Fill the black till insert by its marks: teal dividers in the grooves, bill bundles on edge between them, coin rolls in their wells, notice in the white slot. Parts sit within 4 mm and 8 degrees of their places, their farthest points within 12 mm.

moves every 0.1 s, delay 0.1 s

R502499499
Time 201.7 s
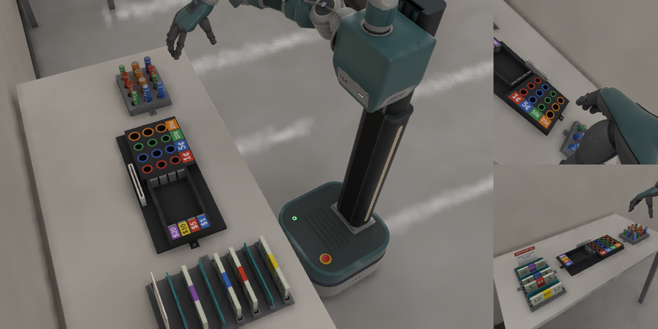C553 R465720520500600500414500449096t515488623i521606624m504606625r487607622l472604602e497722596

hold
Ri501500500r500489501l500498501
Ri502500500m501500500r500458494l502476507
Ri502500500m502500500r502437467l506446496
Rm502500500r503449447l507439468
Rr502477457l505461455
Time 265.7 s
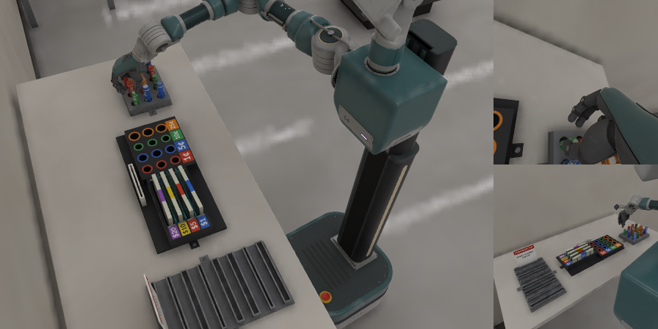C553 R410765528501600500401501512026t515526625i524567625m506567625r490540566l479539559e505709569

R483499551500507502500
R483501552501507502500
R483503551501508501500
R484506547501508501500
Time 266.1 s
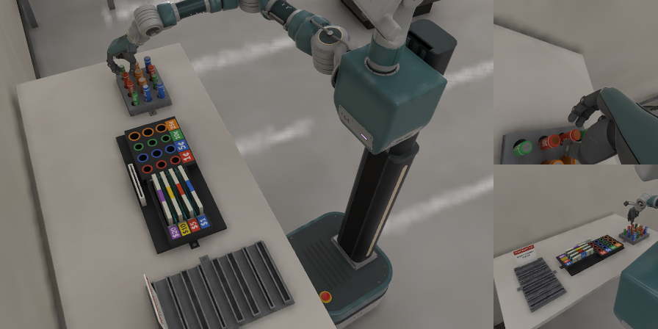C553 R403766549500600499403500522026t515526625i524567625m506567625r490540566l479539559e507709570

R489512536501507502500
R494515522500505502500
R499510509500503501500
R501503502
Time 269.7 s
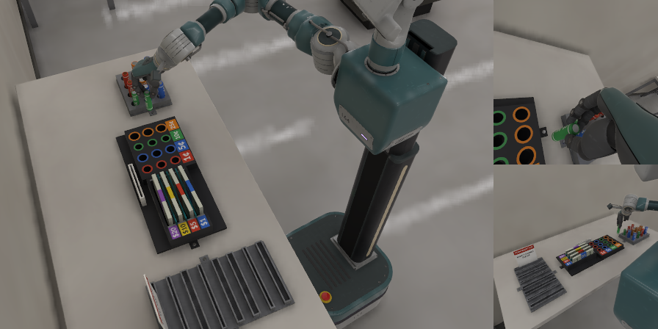C553 R429758510498600500406498533009t515535624i524561625m505558625r490542556l478542551e506709569

R529517457e481505484
R521521468
R513521481
R507515492
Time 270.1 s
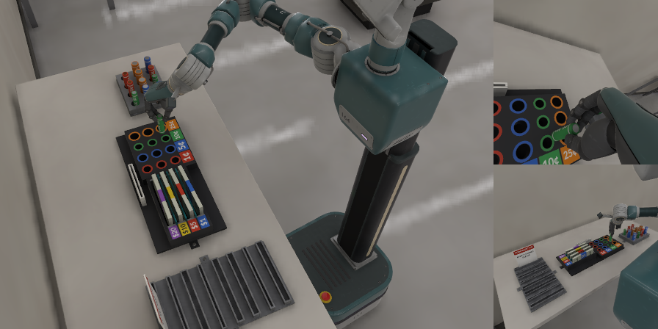C553 R439766495498600500406498533009t515535624i524561625m505558625r490542556l478542551e499712563

hold
hold
hold
R502500501t500514495i498491497r499501500
R503502502
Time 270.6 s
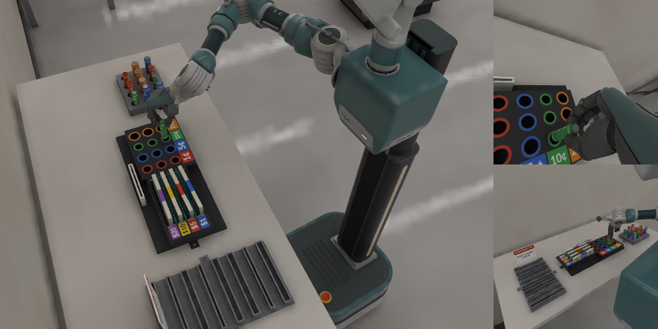C553 R439768494498600500406498533009t515535624i524561625m505558625r490542556l478542551e497713562

R504504502
R503505501
R502512500
R501518499
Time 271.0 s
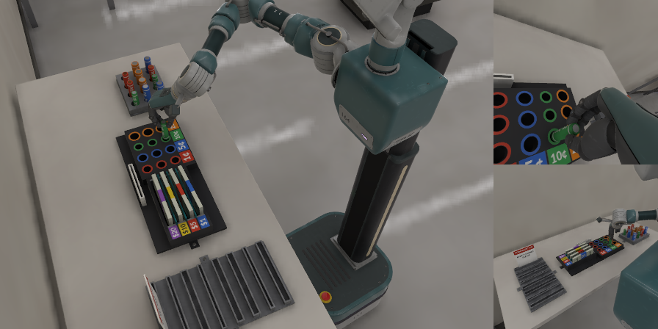C553 R440771495498600500406498533009t515535624i524561625m505558625r489543556l478542551e498713562

R501517499
R501510500
R502504500
hold
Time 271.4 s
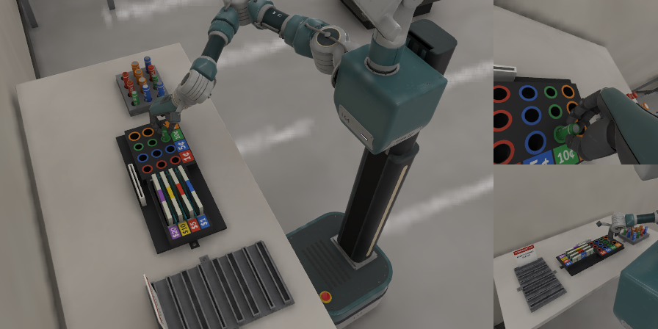C553 R440777494498600500406498533009t514535624i524561625m505558625r489543556l478542551e498714562

hold
R501500499t501507498i499495499m500497499
Rt500499500i500499500m500499500
Ri500501500m500501500
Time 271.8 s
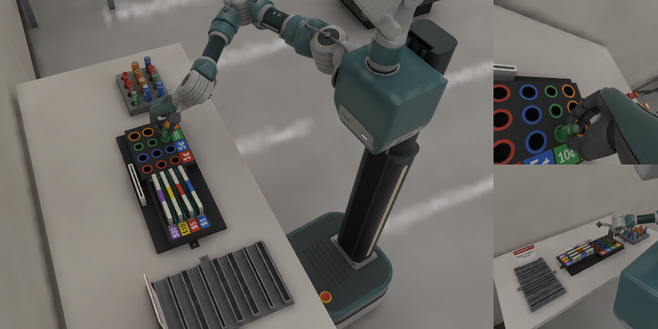C553 R440777494498600500406498533010t515535624i524561625m505558625r489543556l478542551e497715561

R502499500t500499500i500502500m500502500
R501488500t500499500i500503500m500503500
R499476503t500498500i500503500m500503500
R491470515t500493500i500507500m500508500r500498503l501499503
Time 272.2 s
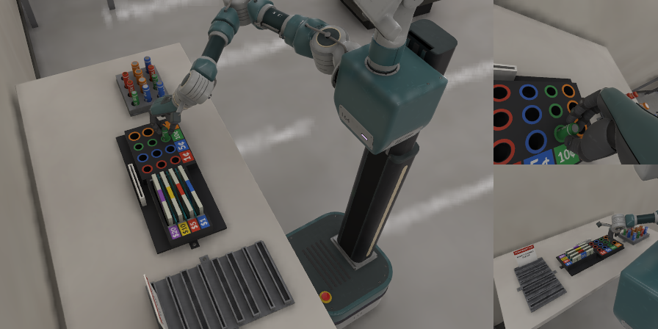C553 R440776494498600500406498533014t515533624i525563625m505560625r489543556l478542551e498714562

R481472530i499505500r500499503
R474480541500500499500i499502500m501505500r501498506l501498506
R471488545
R470494546r500500504l500500503
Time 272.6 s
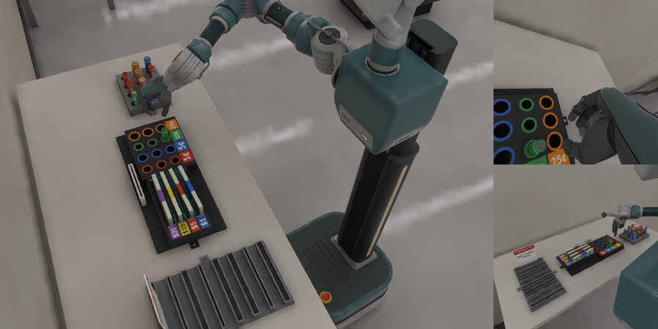C553 R433765505499600500406499533027t514526624i524569625m506568625r490542560l478540554e503710567

R470497546r500500502l500500502
R471498546r500500502l500500502
R471498546r500500502
R470499546r500500502
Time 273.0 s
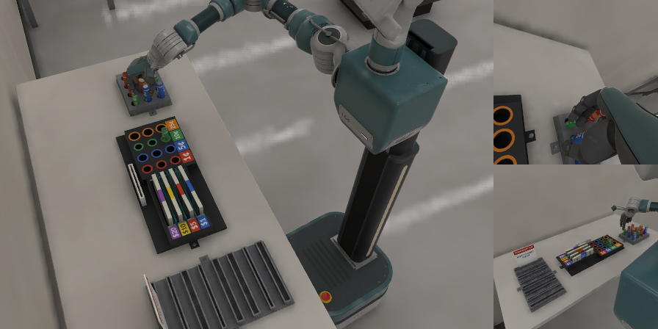C553 R419764527500600500406500533027t514526624i524568625m506568625r490541564l478539559e509708571

R470501546r500499501l501500501
R471503545r500499501
R473506543
R480511533501500500500
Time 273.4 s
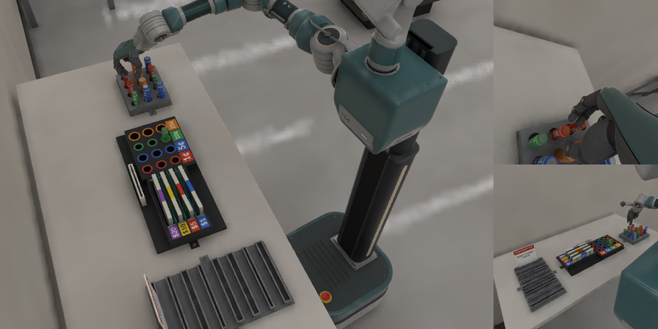C553 R407765546500600499406500533027t514526624i524568625m506568625r490540566l479539560e507709570

R487515521
R495511509
hold
R502499499
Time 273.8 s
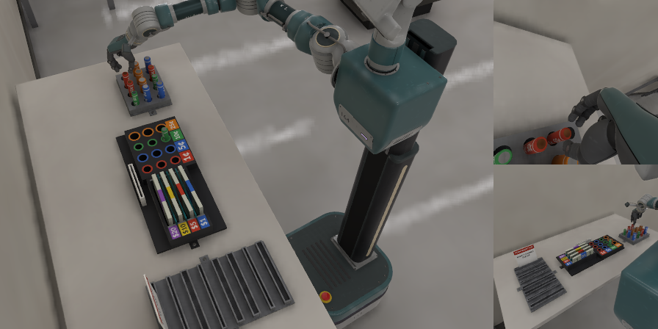C553 R401770554500600500405500533027t514526624i524568625m506568625r490540566l479539560e505710569

hold
hold
hold
R502506499t501505500i500495500m500495500
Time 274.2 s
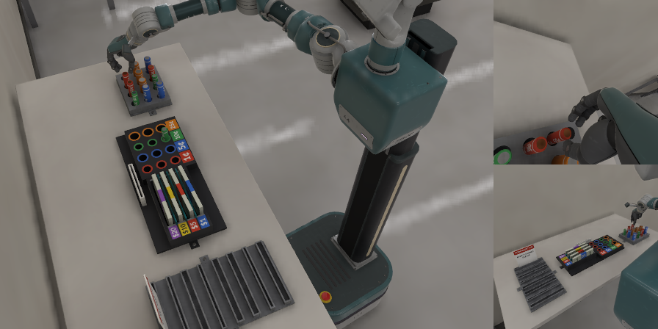C553 R401770554500600500405500533027t514526624i524568625m506568625r490540566l479539560e505710569

R502513498
R502515498t500505500i500495500m500495500
R501511499t500504500i500495500m500494500
R501506500t500504500i500495500m500495500
